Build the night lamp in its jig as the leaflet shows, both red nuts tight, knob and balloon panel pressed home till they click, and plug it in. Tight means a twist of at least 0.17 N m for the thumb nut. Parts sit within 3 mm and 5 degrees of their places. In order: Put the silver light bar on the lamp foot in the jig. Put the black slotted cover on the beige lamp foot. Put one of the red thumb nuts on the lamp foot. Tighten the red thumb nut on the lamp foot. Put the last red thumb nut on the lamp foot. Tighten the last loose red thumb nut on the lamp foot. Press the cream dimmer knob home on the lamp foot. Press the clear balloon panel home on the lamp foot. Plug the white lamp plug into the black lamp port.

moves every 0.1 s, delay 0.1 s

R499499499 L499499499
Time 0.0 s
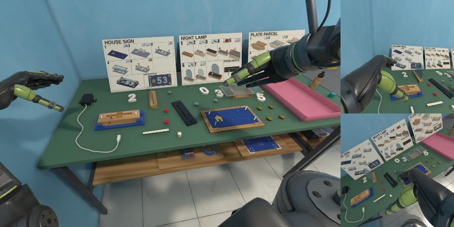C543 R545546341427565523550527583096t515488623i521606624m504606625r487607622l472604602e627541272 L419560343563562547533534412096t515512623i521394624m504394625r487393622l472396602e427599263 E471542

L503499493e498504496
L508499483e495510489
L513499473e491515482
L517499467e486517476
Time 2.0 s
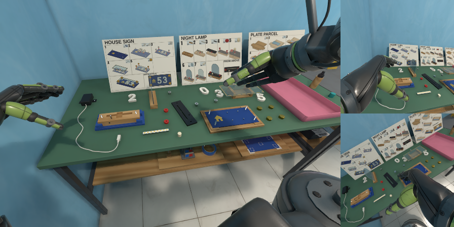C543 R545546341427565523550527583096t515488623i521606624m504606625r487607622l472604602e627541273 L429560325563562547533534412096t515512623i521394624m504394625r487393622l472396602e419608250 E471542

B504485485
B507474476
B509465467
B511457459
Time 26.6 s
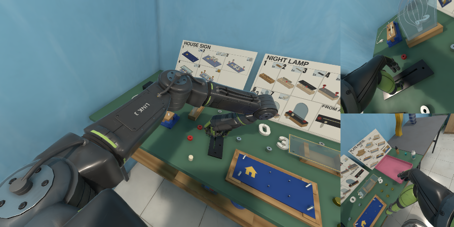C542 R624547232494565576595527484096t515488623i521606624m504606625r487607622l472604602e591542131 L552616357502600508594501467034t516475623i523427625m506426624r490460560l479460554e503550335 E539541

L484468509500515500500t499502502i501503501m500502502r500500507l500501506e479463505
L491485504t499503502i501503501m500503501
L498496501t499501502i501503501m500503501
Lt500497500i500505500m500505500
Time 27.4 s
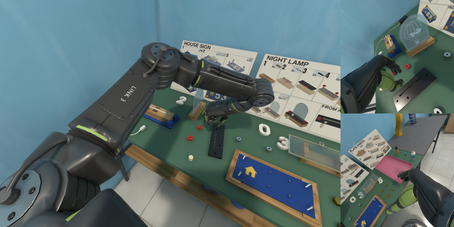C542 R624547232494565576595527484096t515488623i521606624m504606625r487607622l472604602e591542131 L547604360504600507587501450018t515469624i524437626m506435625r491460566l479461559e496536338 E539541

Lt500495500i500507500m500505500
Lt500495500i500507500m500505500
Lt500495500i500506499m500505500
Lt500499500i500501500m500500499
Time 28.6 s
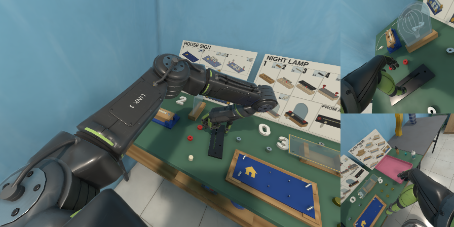C542 R624547232494565576595527484096t515488623i521606624m504606625r487607622l472604602e591542131 L551611359501600505591501460066t515494625i524413625m506413625r491460566l479461559e502543335 E539541

L505511498498496501500
L505511498498495501500
L504511498499496501500
L503511498500497500500
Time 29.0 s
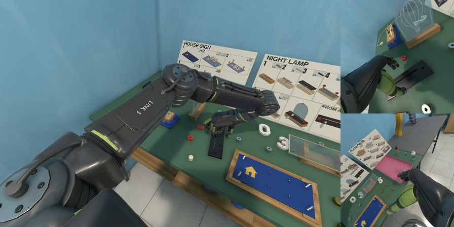C542 R624547232494565576595527484096t515488623i521606624m504606625r487607622l472604602e591542131 L553617358499600502594502466067t515494625i524413625m506413625r491460566l479461559e507548333 E539541

L501511499500498500500
L500511500
L499510500
L499510500
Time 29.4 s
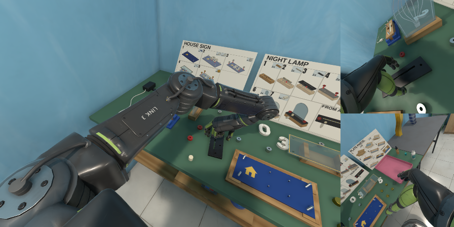C542 R624547232494565576595527484096t515488623i521606624m504606625r487607622l472604602e591542131 L554622357498600502595502469067t515494625i524413625m506413625r491460566l479461559e510552331 E539541

L499506500
hold
Lt500499500
hold
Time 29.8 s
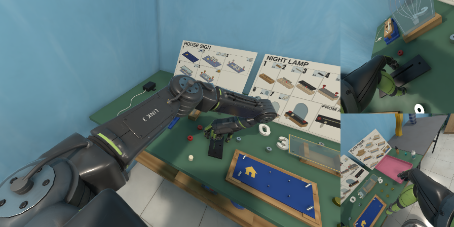C542 R624547232494565576595527485096t515488623i521606624m504606625r487607622l472604602e591542131 L555624357499600502595502469067t515494625i524413625m506413625r491460566l479461559e510554331 E539541

Li500503501m500502500
Lt500496500i500506501m500505500
Li500506500
Lm500505500
L498501500500499500500t500496500i500504500m500505500
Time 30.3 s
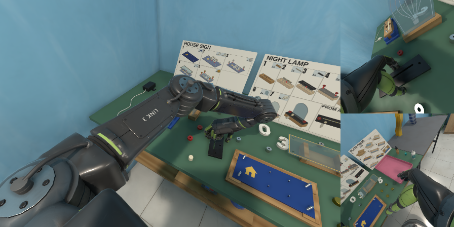C542 R624547232494565576595527484096t515488623i521606624m504606625r487607622l472604602e591542131 L555624357499600502595502469061t515493625i524418626m506417625r491460566l479461559e510554331 E539541

Li500505500m500505500
L498501500500501501500t500496500i500505500m500505500
Lt500496500i500505500m500505500
Lt500495500i500505500m500505500
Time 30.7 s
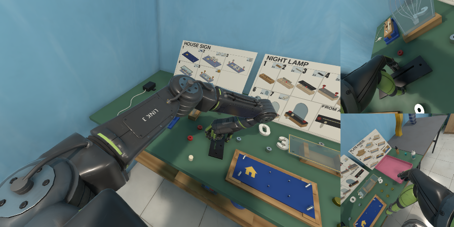C542 R624547232494565576595527484096t515488623i521606624m504606625r487607622l472604602e591542131 L555624357499600502595502469055t515492625i524422626m506422625r491460566l479461559e510554331 E539541

L499501500500499500500t500499500i500501500m500501500
Lt500494500i500502499m500502499r500500499l500500499
Lt501489500i500504499m500504499r500500497l500500498
Lt501487499i499505499l501500497
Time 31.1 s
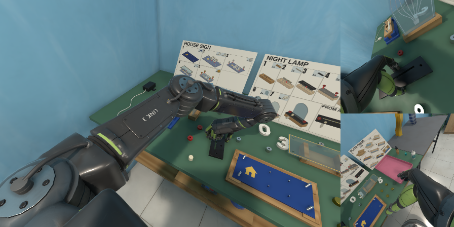C542 R624547232494565576595527484096t515488623i521606624m504606625r487607622l472604602e591542131 L555624357499600503595502470053t515492624i524424625m506424625r491460565l479461559e510554331 E539541

Lm500505499r500500497
Lt501486499i499506499m500506498r499500497l501499497
L498500500
L498499500r500500497l500500498
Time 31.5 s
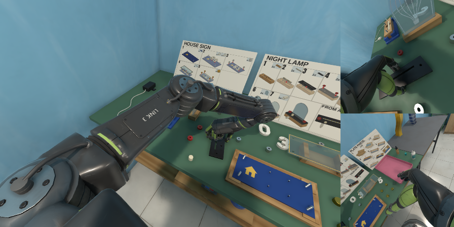C542 R624547232494565576595527484096t515488623i521606624m504606625r487607622l472604602e591542131 L555624357499600503595502470052t515491624i523424625m506424625r490460561l479461556e510554331 E539541

L498498500m500506499r500499497l500500498
L499497500
L499495500r500499498l500499498
L499492499e501494500
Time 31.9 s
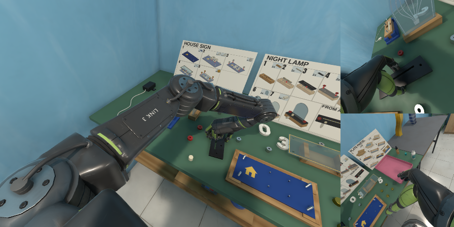C542 R624547232494565576595527484096t515488623i521606624m504606625r487607622l472604602e591542131 L555624357499600502595502470052t515491624i523425625m507424625r490459558l479460553e510554331 E539541

L499489499r500499498l500499498e502490499
L499491500e501494500
hold
Lr499499499l500499499
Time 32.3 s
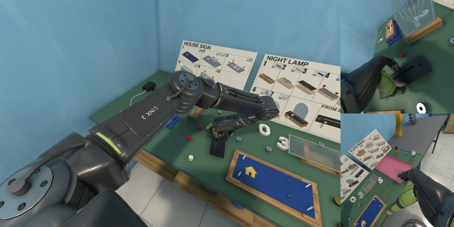C542 R624547232494565576595527484096t515488623i521606624m504606625r487607622l472604602e591542131 L555621357499600503595502470052t515491624i523425625m507424625r490458556l478459551e510551331 E539541

hold
L499498500
L498488501500502500500
L496474501500505500500
L493465503500510500500
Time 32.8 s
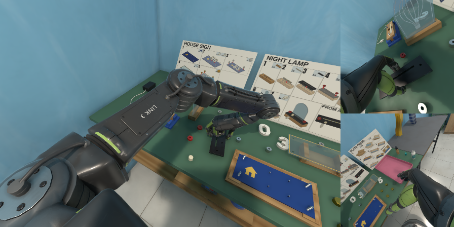C542 R624547232494565576595527484096t515488623i521606624m504606625r487607622l472604602e590542131 L554618357498600503595502468052t515491624i523425625m507424625r490458556l478458551e509550332 E539541

L490462505499515500500
L488461507499518500500e478468508
L488462507500518500500
L486466508500518500500
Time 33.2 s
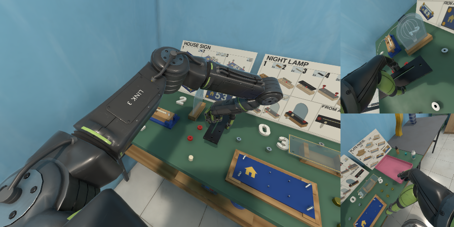C542 R624547232494565576595527485096t515488623i521606624m504606625r487607622l472604602e591542131 L550602359499600502585502447052t515491624i523425625m507424625r490458556l478458551e501538335 E539541

L483470511500519500500
L479475513500519500500
L476481514500518500500
L473487516500518500500e460488506
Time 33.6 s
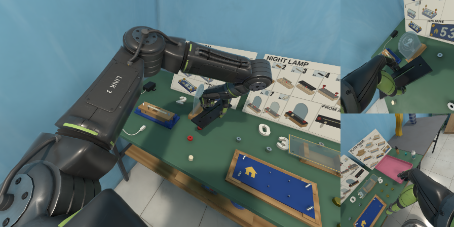C542 R624547232494565576595527485096t515488623i521606624m504606625r487607622l472604602e591542131 L542590364499600502566503425052t515491624i523425625m507424625r490458556l478458551e487528339 E539541

L470491519500518500500e456493506
L468495520500518500500e453498505
L466498521500519500500e451501503
L465499521500519500500e450504501
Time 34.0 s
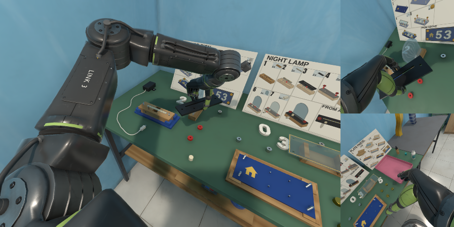C542 R624547232494565576595527485096t515488623i521606624m504606625r487607622l472604602e591542131 L529587372499600502542503409052t515491624i523425625m507424625r490458556l478458551e468525341 E539541

L465498522500518500500e450507498
L465499522500518500500e451510495
L466499521500518500500
L466498521500518500500
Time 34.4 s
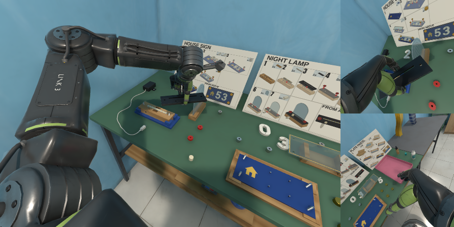C542 R624547232494565576595527485096t515488623i521606624m504606625r487607622l472604602e591542131 L514587381499600502515502401052t515491624i523425625m507424625r490458556l478458551e446528340 E539541

L465499521500518501500
L466500521500519500500
L467501521500519500500
L469507520501518500500
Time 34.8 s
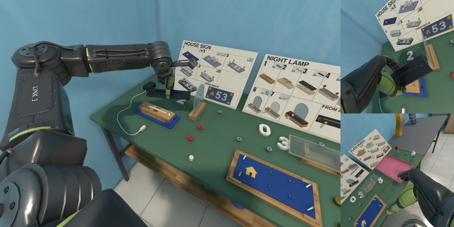C542 R624547232494565576595527485096t515488623i521606624m504606625r487607622l472604602e591542131 L499587390499600502486501401052t515491624i523425625m507424625r490458556l478458551e427536334 E539541

L472513518501518500500
L475521516500518501500
L478528514500518501500
L484531510500514500500
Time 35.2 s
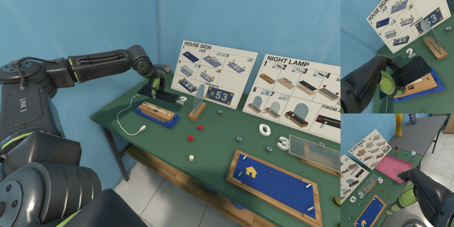C542 R624547232494565576595527485096t515488623i521606624m504606625r487607622l472604602e591542131 L487595398499600502459501409052t515491624i523425625m507424625r490458556l478458551e417544329 E539541

L492529505500507500500
L497519502500503500500
L500507500
hold
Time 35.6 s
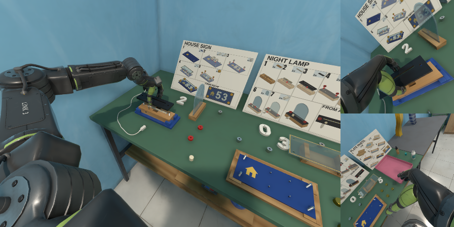C542 R624547232494565576595527484096t515488623i521606624m504606625r487607622l472604602e591542131 L483606400499600502450501414052t515491624i523425625m507424625r490458556l478458551e415547328 E539541

hold
L500499500
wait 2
L502499500
hold
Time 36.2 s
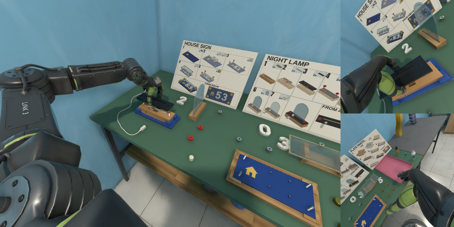C542 R624547232494565576595527484096t515488623i521606624m504606625r487607622l472604602e591542131 L483606400499600502450501413052t515491624i523425625m507424625r490458556l478458551e415547328 E539541

hold
L502502494501500500500
L503505489
L503507489
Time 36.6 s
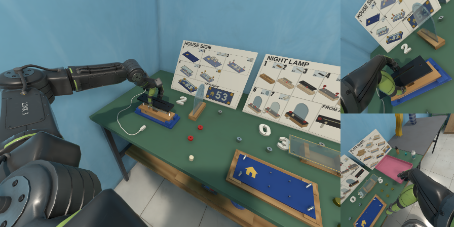C542 R624547232494565576595527484096t515488623i521606624m504606625r487607622l472604602e591542131 L484607398499600503450502414052t515491624i523425625m507424625r490458556l478458551e415548328 E539541

L502506492
L502504495
hold
hold
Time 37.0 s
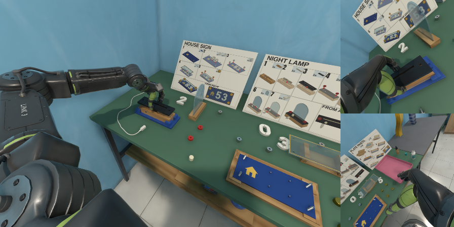C542 R624547232494565576595527484096t515488623i521606624m504606625r487607622l472604602e591542131 L485609395499600503450502413052t515491624i523425625m507424625r490458556l478458551e414549327 E539541

hold
L500501500
L500503501
L500505501
L501504500
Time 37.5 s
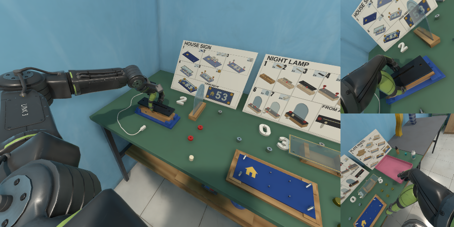C542 R624547232494565576595527484096t515488623i521606624m504606625r487607622l472604602e591542131 L485610395499600503450502414052t515491624i523425625m507424625r490458556l478458551e414549327 E539541

hold
L501500500
hold
hold
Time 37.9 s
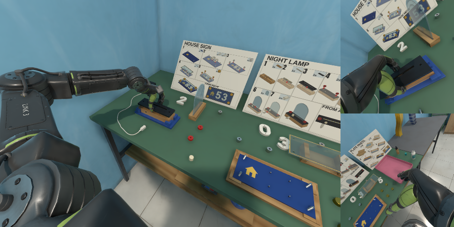C542 R624547232494565576595527484096t515488623i521606624m504606625r487607622l472604602e591542131 L485612395499600503450502414052t515491624i523425625m507424625r490458556l478458551e414549327 E539541

L500503500
L500508500
L500509500
L500506500
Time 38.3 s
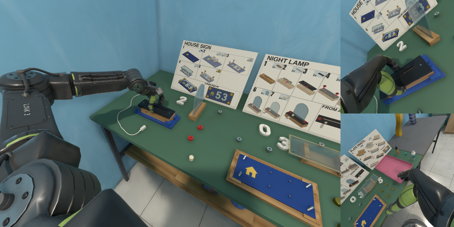C542 R624547232494565576595527484096t515488623i521606624m504606625r487607622l472604602e591542131 L485614395499600503450502414052t515491624i523425625m507424625r490458556l478458551e414549327 E539541

L500502500
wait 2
L501501500t501493500i500503500m499503499
Lt500501500i500501500m500501500
Lt500502500i500498500m500498500
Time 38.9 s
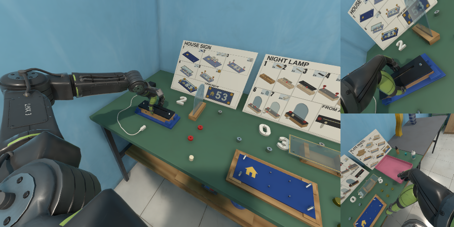C542 R624547232494565576595527484096t515488623i521606624m504606625r487607622l472604602e591542131 L485615395499600503450502414053t515492624i524424625m506424625r490458556l478458551e415549328 E539541

Lt500504500i500496500m501496500
Lt500509500i500486500m500485500r500501502l500501501
Lr500502506l501502505
L500499500t500502500i500491500m500491500r500501505l500501504
Lt500497500m500498500r500501503l501502504
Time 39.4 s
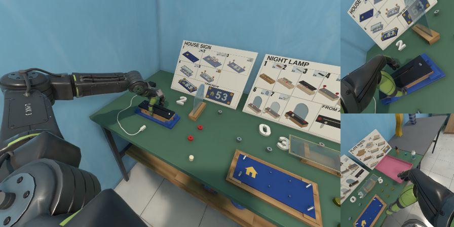C542 R624547232494565576595527484096t515488623i521606624m504606625r487607622l472604602e591542131 L485615395499600503450502414072t515500624i524413625m507412626r490459558l478459552e415549328 E539541

Lr500500502l501501504
Lr500500502l501501504
Lr500500502
Lr500500502
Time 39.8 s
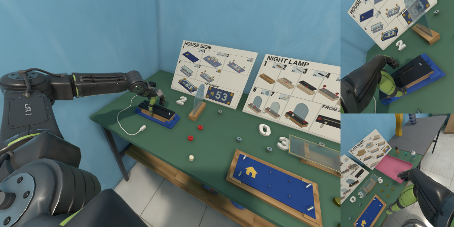C542 R624547232494565576595527484096t515488623i521606624m504606625r487607622l472604602e591542131 L485615395499600503450502414072t515497624i524410625m507410626r490459562l479461557e415549328 E539541

Lr500500502l500500501
L500494500r500500502
L501484500r500500502
L503474498500501500500t500488500i500512500m500512500
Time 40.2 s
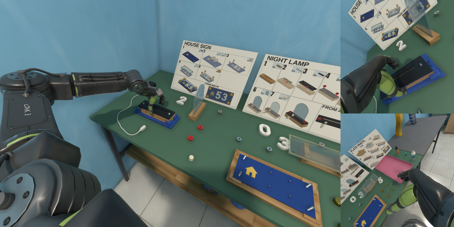C542 R624547232494565576595527484096t515488623i521606624m504606625r487607622l472604602e591542131 L485614395499600503450502413072t515497624i524410625m507410626r490459565l478461559e414549328 E539541

L506466494500503500500
L515471485500507501500t500489500i500512500m500512500
L527485474500512501500t500490500i500506500
L534496468499515500500t500492500i500505500m500506500e506493504
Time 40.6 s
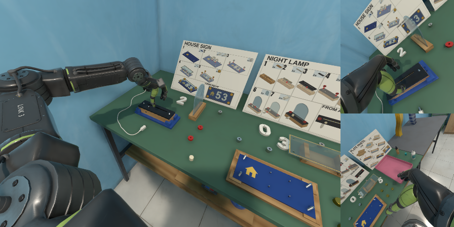C542 R624547232494565576595527484096t515488623i521606624m504606625r487607622l472604602e591542131 L488602392499600503445502416050t515486625i524422625m507422626r490459566l478461559e413548327 E539541

L536500466499517500500t500498500i500505500m500505500
L535500466499517500500t500497500
L535501466499517500500t500497499m500502499
L535503466499516500500t500497500m500501500
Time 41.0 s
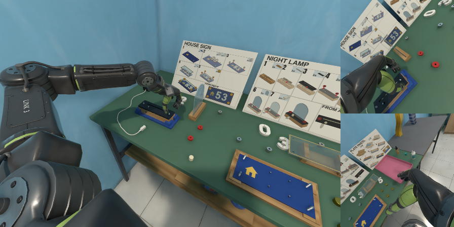C542 R624547232494565576595527484096t515488623i521606624m504606625r487607622l472604602e591542131 L506602376499600502424501435037t515480625i524428625m507428626r490459566l478461559e417546329 E539541

L535506466499516500500t500497499i500503499m500503499e518492511
L533511468499516499500t499500500i500501500m499500500e520492511
L530516471499515499500
L522522477499511500500i500499500m500499500
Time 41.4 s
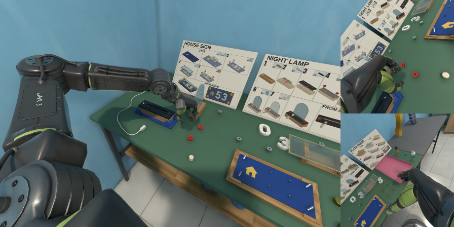C542 R624546232494565576595527484096t515488623i521606624m504606625r487607622l472604602e591542131 L521605361500600502411500455032t515477624i524430625m506430625r490459566l478461559e425542335 E539541

L512524488499506500500i500499500
L504519496
L500509499
hold
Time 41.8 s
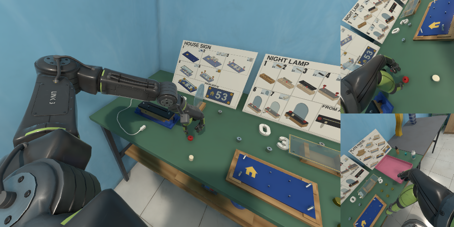C542 R624546232494565576595527484096t515488623i521606624m504606625r487607622l472604602e591542131 L525614356499600500407499463033t515477624i524429625m506429625r490459566l478461559e431544338 E539541

L500499500
L500499501500501500500
hold
hold
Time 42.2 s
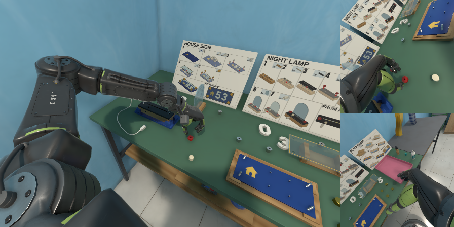C542 R624546232494565576595527484096t515488623i521606624m504606625r487607622l472604602e591542131 L525614356499600500407500463033t515477624i524429625m506429625r490459566l478461559e431544338 E539541

hold
L500508500500498500500
L499517500500496500500
L499520500
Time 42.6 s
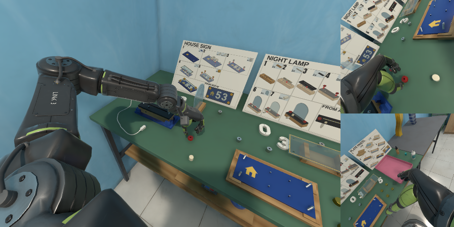C542 R624546232494565576595527484096t515488623i521606624m504606625r487607622l472604602e591542131 L525617356499600500408500461033t515477624i524429625m506429625r490459566l478461559e431544338 E539541

L500517501500499499500
L500514501
L499512500t500496500i500504500m500504500
L500507500
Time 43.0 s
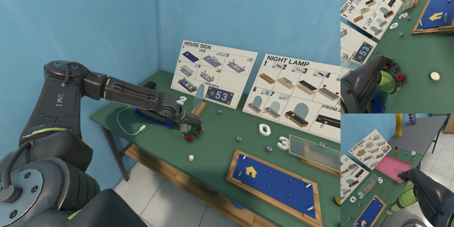C542 R624546232494565576595527484096t515488623i521606624m504606625r487607622l472604602e591542131 L525624357500600500408500460033t515477624i524429625m506429625r490459566l478461559e433548339 E539541

Lt500496500i500505500m500504500
Lt500496500i500505500m500504500
L499500501500499500500t500496500i500505500m500504500
Lt500496500i500505500m500504500
